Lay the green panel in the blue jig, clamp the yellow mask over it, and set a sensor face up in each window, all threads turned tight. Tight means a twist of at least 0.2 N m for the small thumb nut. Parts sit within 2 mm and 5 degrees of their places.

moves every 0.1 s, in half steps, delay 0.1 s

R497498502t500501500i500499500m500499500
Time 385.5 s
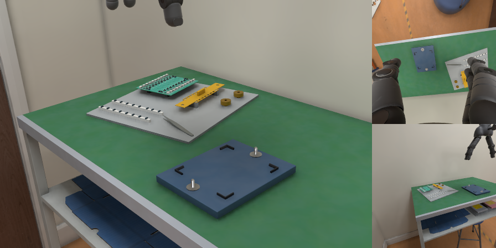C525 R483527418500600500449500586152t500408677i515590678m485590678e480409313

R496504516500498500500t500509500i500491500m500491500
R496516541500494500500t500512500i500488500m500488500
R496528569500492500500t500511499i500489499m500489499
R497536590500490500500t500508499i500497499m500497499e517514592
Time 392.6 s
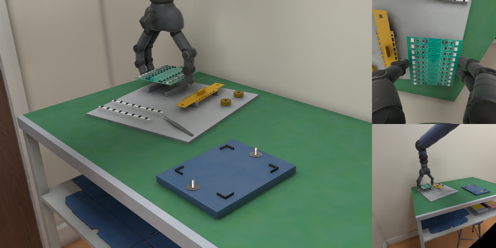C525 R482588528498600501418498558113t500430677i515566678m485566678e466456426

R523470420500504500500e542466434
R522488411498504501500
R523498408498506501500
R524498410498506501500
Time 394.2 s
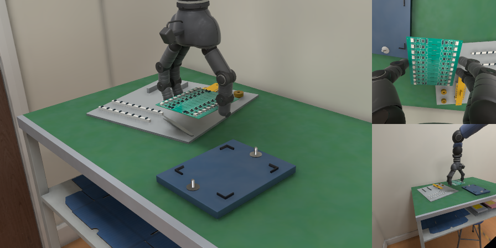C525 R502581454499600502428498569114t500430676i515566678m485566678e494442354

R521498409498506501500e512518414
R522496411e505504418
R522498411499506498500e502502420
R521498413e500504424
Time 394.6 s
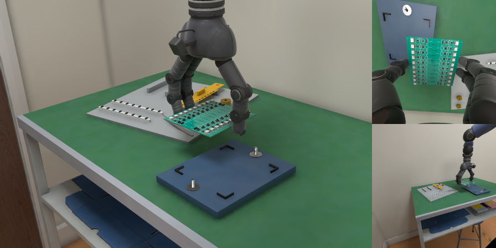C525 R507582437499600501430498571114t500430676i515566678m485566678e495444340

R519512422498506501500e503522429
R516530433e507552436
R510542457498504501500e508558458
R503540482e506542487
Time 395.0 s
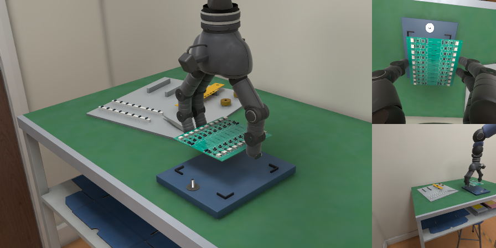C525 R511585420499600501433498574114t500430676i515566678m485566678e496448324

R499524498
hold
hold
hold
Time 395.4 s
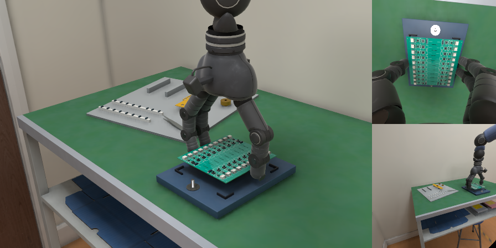C525 R512591418499600501433499575114t500430676i515566678m485566678e496453322

hold
hold
hold
hold
hold
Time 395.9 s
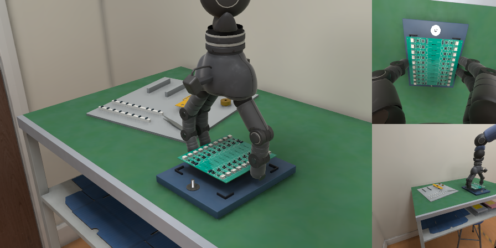C525 R512591418499600501433499575114t500430676i515566678m485566678e496453322

hold
R496502500501500497500
R496508500
R496512500
R498510501
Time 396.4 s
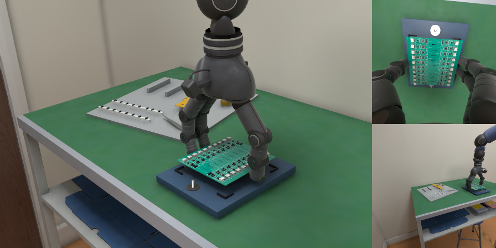C525 R512593418500600501433499575114t500430676i515566678m485566678e497454322

R497506499
R497500499
hold
hold
hold
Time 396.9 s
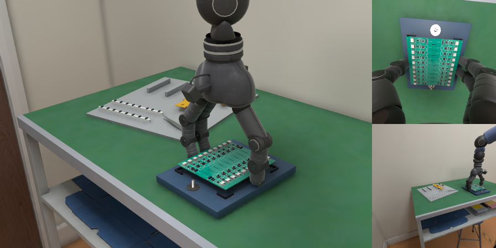C525 R512594418500600501433499575114t500430676i515566678m485566678e497455322

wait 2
Rt500501500i500499500m500499500
Rt500499500i500500501m500500501
Rt500498500i500502500m500502500
Rt500497500i500503500m500503500
Rt500496500i500504500m500504500
Rt500498500i500505500m500505500
Rt500500501i500503500m500503500
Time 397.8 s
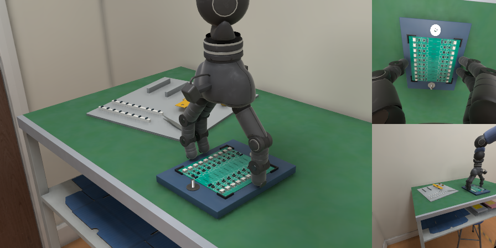C525 R512594418500600501433499575122t500426676i515570678m485570678e497455322

Rt500501500
Rt500501500
Rt500501500
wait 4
R498490501t500508500i500491500m500491500
R497482502t500512500i500488500m500488500
R496464505i500488500m500488500
R495452512t500507500i500488500m500488500
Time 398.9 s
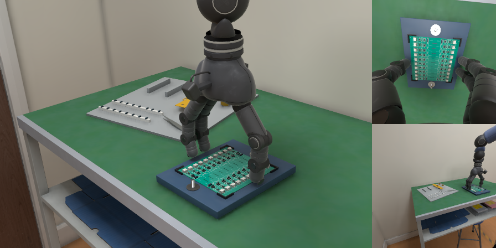C525 R512592418500600501433499575108t500434677i515564678m485564678e497454322

R495450526t500504500i500488500m500488500e497476515
R492462542500498500500t500505500i500488500m500488500e500480535
R492476553500496500500t500507500i500488500m500488500
R492486558500494500500t500509500i500488500m500488500
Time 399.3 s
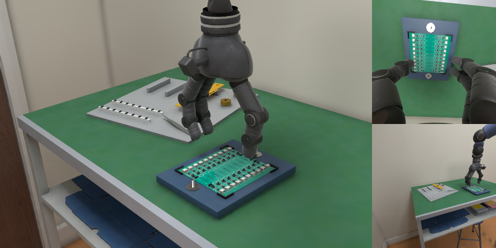C525 R511584422500600501433499574087t500441677i515550678m485550678e496449325

R492494558t500509500i500488500m500488500
R490496559500496500500t500512500i500488500m500488500
R490496559500496500500t500512500i500488500m500488500
R489496560500496500500t500512500i500488500m500488500e499502561
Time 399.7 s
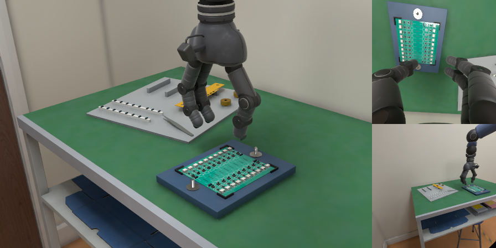C525 R510582435500600501431499572061t500452677i515536678m485536678e496449336

R490498562499496498500t500512500i500488500m500488500
R491498561499494498500t500512500i500489500m500489500
R490496559t500512500i500495500m500495500
R490496559502496499500t500512500i500495500m500496500
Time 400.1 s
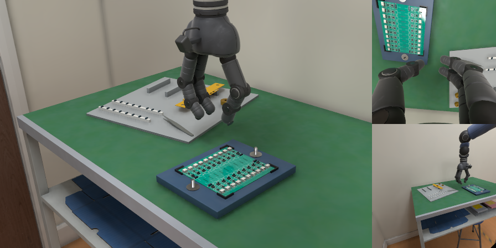C525 R508582447500600500428500570032t500468677i515522678m485522678e496449349

R490496559502496499500t500501500i500498500
R490498559500496500500t500502499i500494499m500494499e492504558
R490496562500496500500t500502500i500499500m500499500
R491496561501496497500t500505499i500498499m500499499
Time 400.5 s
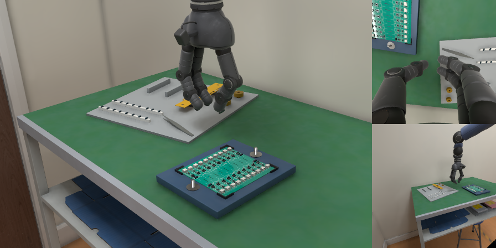C525 R507582459499600500426499568020t500475677i515517678m485517678e495450360

R490498559501496497500t500502500i500501500m500501500
R490498559500494500500m500499500
R490496559t500502499i500498499m500498499
R490496559500496500500t500499500i500501500m500501500
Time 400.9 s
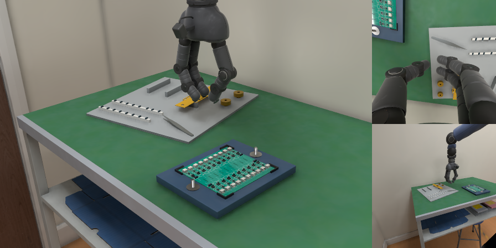C525 R505582472500600500424500565015t500479676i515516678m485517678e492451372

R490496559501496497500t500503500i500498500m500499500e481506559
R490498559501496497500t500504499i500497499m500498499e480506560
R491496561500496500500i500497499m500497499e478510561
R491496561500496500500t500500501i500503501m500502501
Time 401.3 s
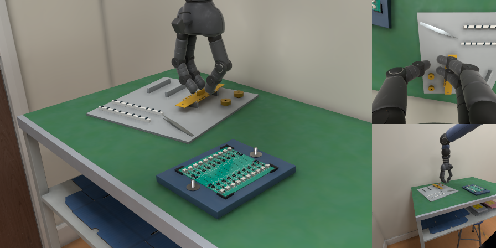C525 R504582484500600500422500563012t500481676i515515677m485515677e489452384

R490496559500496500500
R490498559501494497500
R490500559
R489504557500496500500
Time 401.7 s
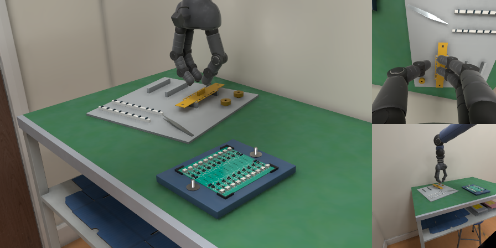C525 R503582497500600500420500560013t500481677i515517678m485517678e484453396

R492512546500496500500
R494520534
R496516516
hold
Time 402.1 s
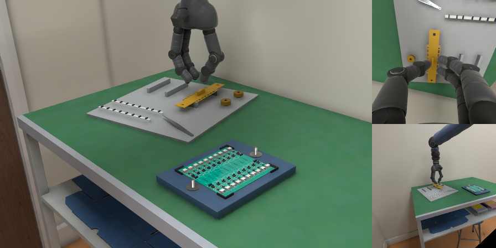C525 R501586507499600500419500558014t500481677i515517678m485517678e479458407

hold
hold
hold
hold
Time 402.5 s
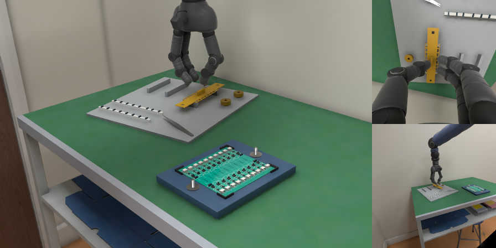C525 R501586507500600500419500558014t500481677i515517678m485517678e479458407

hold
R504510500
R511522498502498499500
R508530498e497524511
R502526499
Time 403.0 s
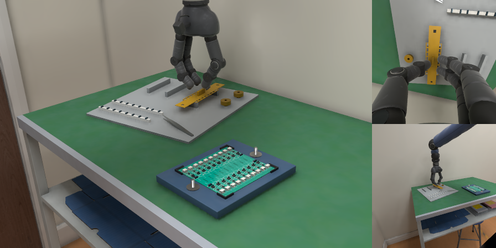C525 R503590507500600500418500557014t500481677i515517678m485517678e479461407

R497514502
hold
R498498501
hold
hold
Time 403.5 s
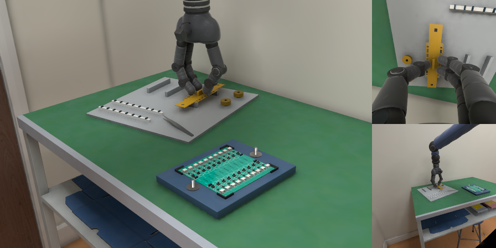C525 R503593507500600501418500557014t500481677i515517678m485517678e479462408

R497498499
Rt500504500i500496500m500496500
Rt500505500i500495500m500495500
Rt500505500i500495500m500495500
Rt500505500i500495500m500495500
Rt500501499i500499499m500498499
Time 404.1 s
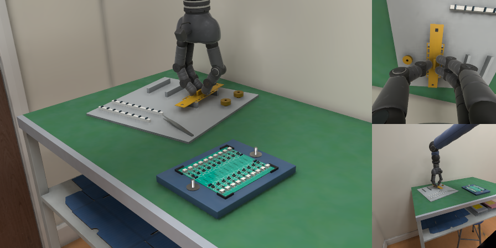C525 R503593507500600501418500557006t500485677i515514678m485513678e479462407

Rt500504498i500497498m500497498
Rt500505497i500496498m500496498
hold
hold
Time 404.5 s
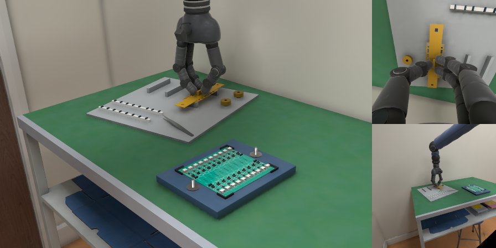C525 R503593507500600501418500557003t500487676i515512677m485512678e479462407

R497492499
R498488501
R498482501
R497474499
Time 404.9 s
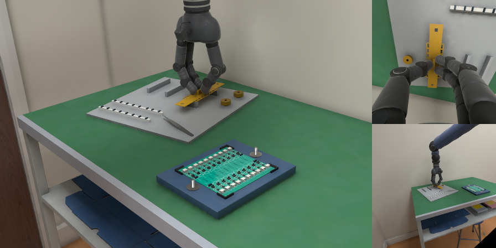C525 R503592507500600501418500557002t500487676i515512678m485511678e480461407

R499458494
R499448482500502500500
R502454452500504500500
R505470421500506500500e534476427
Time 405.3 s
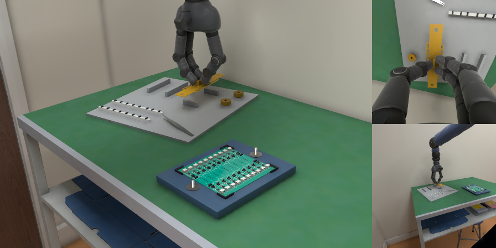C525 R503585505500600501418500558002t500487676i515512678m485511678e481456404

R509484400499508503500e538480411
R507494394499508503500e537490409
R508500395498508501500e533494406
R508498395500508500500e531496406
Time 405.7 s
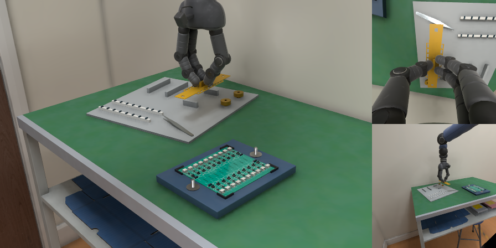C525 R506581484500600501422499562002t500487676i515512678m485511678e490450380

R506498395500508500500e526496406
R507496394498508501500
R507498394498508501500
R510498394498508501500
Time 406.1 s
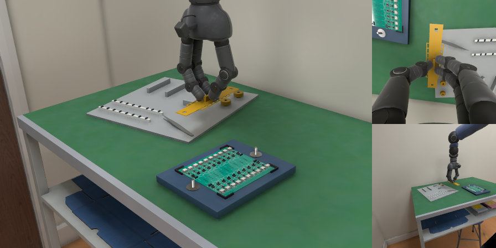C525 R507581464501600501425500566002t500487676i515512678m485511678e494449364

R508498395498508501500e511500408
R508496395498508501500e506492404
R507496394500508500500e503496406
R507498394500508500500
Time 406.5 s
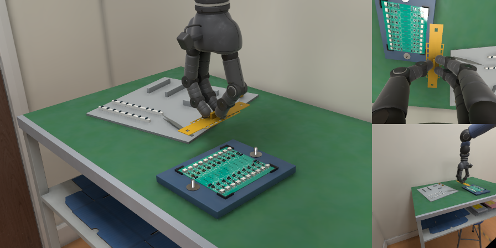C525 R510581442501600501429500571002t500487676i515512678m485511678e496448343

R507502401498506501500
R507510413497506499500
R503524442
R500532472500504500500e502520487
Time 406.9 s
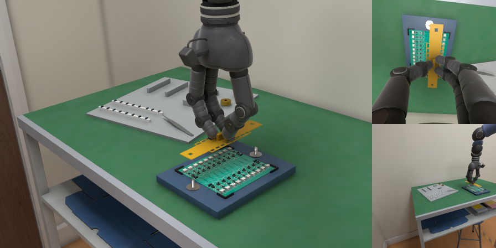C525 R512582419501600501433500574002t500487676i515512678m485511678e496449321

R499522494e503514501
R498506501
hold
hold
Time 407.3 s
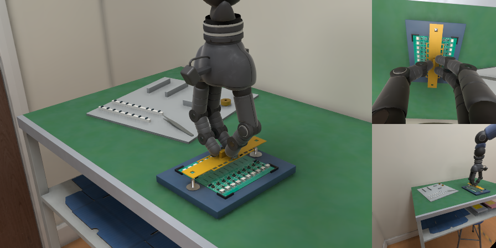C525 R512587418501600501434500575002t500487676i515512678m485511678e496451321

R497496499
hold
hold
hold
hold
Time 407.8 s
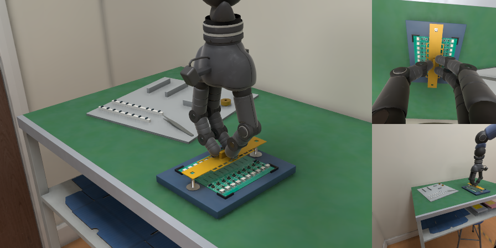C525 R512587417501600501434500575002t500487676i515512678m485511678e496450320

hold
hold
R497496502
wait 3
R498500501
R497504502
R496508500
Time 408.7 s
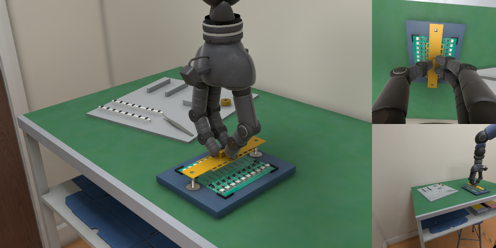C525 R512587418501600501434500575002t500487676i515512678m485511678e496451321

R496508500499498498500
R497506499
R498506501
R498506501
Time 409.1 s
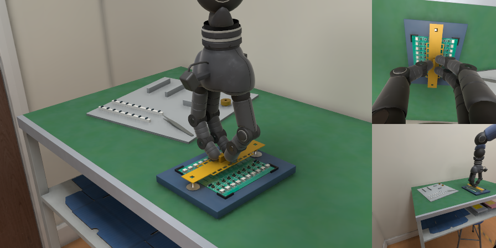C525 R512589418501600501433500575002t500487676i515512678m485511678e496452321

R498506501
hold
hold
hold
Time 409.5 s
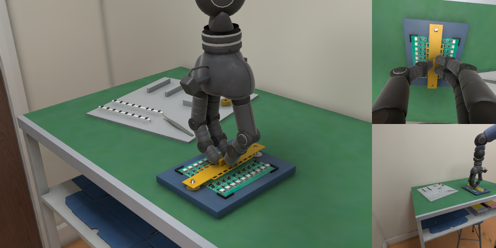C525 R512590418502600501433500575002t500487676i515512678m485511678e496453322

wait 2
R498490501
R498484501498500501500
R498488501499502505500
R498498501499502510500
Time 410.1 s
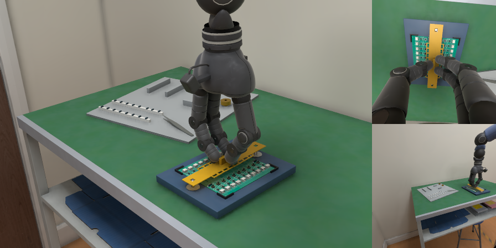C525 R512589418501600501433500575002t500487676i515512678m485511678e496452322

R500506500
R498506501
R498502501
hold
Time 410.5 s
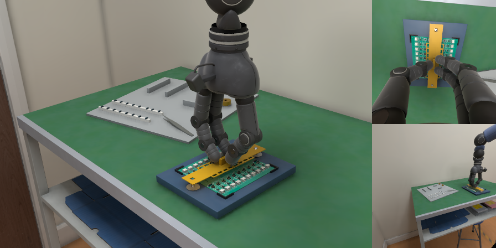C525 R512590418497600500434498575002t500487676i515512678m485511678e497453322

hold
hold
hold
R496490500
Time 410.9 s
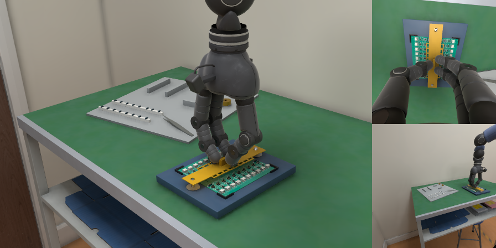C525 R513590418497600500434498575002t500487676i515512678m485511678e497453322

R496484500
R497488499502500496500
R497500499505500493500
R496506500503500494500
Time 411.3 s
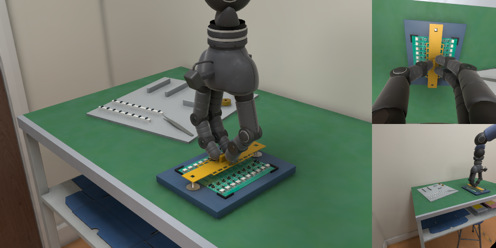C525 R512589418498600501434498575002t500487676i515512678m485511678e496453321

R497506502
R497504502
hold
hold
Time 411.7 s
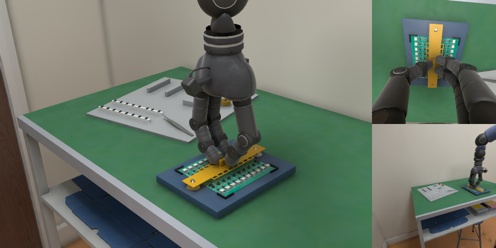C525 R512591418500600502434499575002t500487676i515512678m485511678e496454320

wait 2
R498502501e500500504
R498506501
R498508501
R497508499
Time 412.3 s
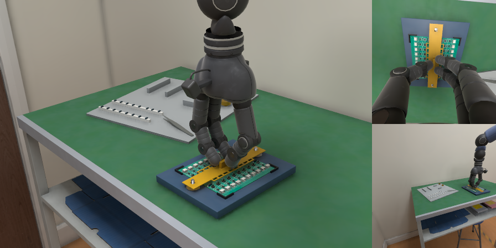C525 R512592418500600502434499575002t500487676i515512678m485511678e496453321

R497506499
hold
hold
hold
hold
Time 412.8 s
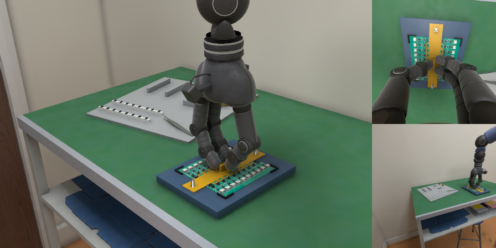C525 R512593418500600502434499575004t500486676i515512678m485512678e496454321

Rt500502499i500498499m500498499
Rt500499500i500499500m500499500
Rt500498500i500502500m500502500
Rt500497500i500503500m500503500
Rt500496500i500505500m500504500
Rt500491500i500509500m500509500
Rt500484501i500516500m500514500
Rt500483501i500515500m500514500
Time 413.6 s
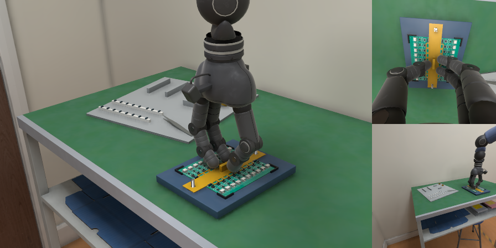C525 R512593418500600502434499575018t500480675i515520677m485520677e496454321

Rt500484502i500511501
Rt500484502i500508502m500508501
Rt500497501i500501501m500502501
Rt500499500i500501500
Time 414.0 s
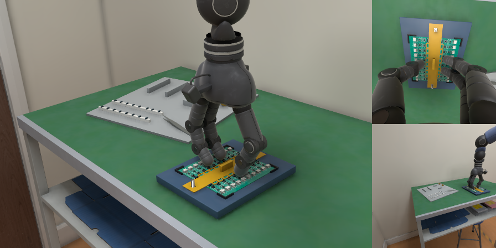C525 R512593417500600502434499575043t500464676i515530678m485530678e496455321

R498482504t500505500i500498500m500497500
R497458511500498500500t500507499i500495499m500495499
R500444535500490500500t500509498i500494498m500494498
R502452566500476500500t500507498i500494498m500494498
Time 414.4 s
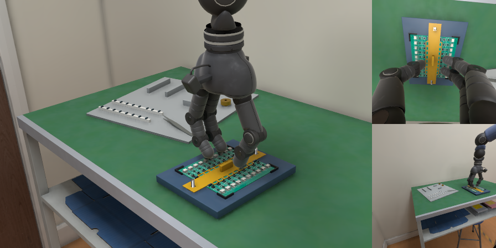C525 R513588419501600502433499574035t500470676i515528678m485526678e496453321

R503470593497466499500t500499501i500501501m500501501e502478594
R506486605497462499500t500500501i500500501m500501501e500484611
R508494609499462498500t500498502i500503502m500504502e498498615
R507496607500460500500t500499501e494500608
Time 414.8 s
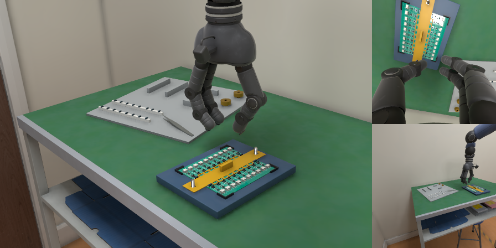C525 R514583441500600501416499554031t500472676i515526678m485525678e496448343

R504496606500460500500m500502500
R504496606500462500500
R505498608501462497500
R505498608501462497500e474506615
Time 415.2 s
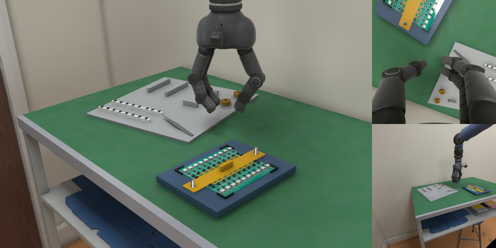C525 R516584463499600500404499527033t500472677i515527678m485527678e493448367

R505496608501462497500
R507494607501462497500
R505500604501462497500e467532605
R505508599501464497500e466548601
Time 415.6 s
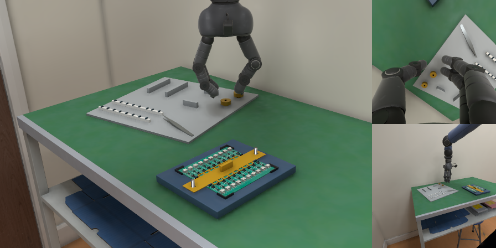C525 R517584486500600500400500500033t500472677i515527678m485527678e486450390

R503520577499472498500
R501532546501482497500
R498530517502490499500
R499516503
